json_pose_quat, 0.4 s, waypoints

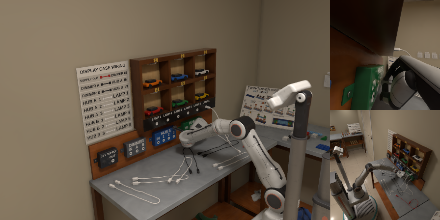R 803 -240 85, 57 -60 -56, -14 -75 65, 0, tips 22 52 153, 26 81 157, 9 64 89, -14 62 79, -31 60 72. Base. Camera -475 1135 835, 72 -62 -31, -66 -75 -4
{"arm": {"position": [0.803, -0.240, 0.085], "rotation": [0.353, 0.883, 0.045, 0.307], "gripper": 0.000, "thumb": [0.022, 0.052, 0.153], "index": [0.026, 0.081, 0.157], "middle": [0.009, 0.064, 0.089], "ring": [-0.014, 0.062, 0.079], "little": [-0.031, 0.060, 0.072]}, "base": [0.000, 0.000, 0.000]}

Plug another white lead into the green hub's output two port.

{"arm": {"position": [0.803, -0.240, 0.084], "rotation": [0.354, 0.883, 0.047, 0.306], "thumb": [0.022, 0.050, 0.153], "index": [0.026, 0.082, 0.157], "middle": [0.009, 0.064, 0.088], "ring": [-0.015, 0.061, 0.079], "little": [-0.030, 0.060, 0.072]}}
